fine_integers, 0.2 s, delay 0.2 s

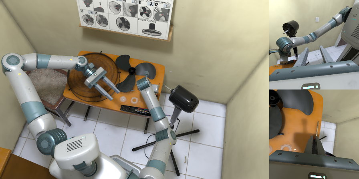R 708 21 719, 35 -11 -93, 25 -95 21, 12. L 460 155 1005, -18 -92 -34, -97 10 24, 52. Base. Camera 29 -257 2259, 37 23 -90, 48 -88 -3
70767,2142,71908,29051,4228,4944,1224,46034,15523,100493,14570,-13631,7377,5205,0,0,0

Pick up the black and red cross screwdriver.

72095,1394,70596,29036,4221,4958,1224,46048,15510,100483,14563,-13619,7382,5205,3,2,-2
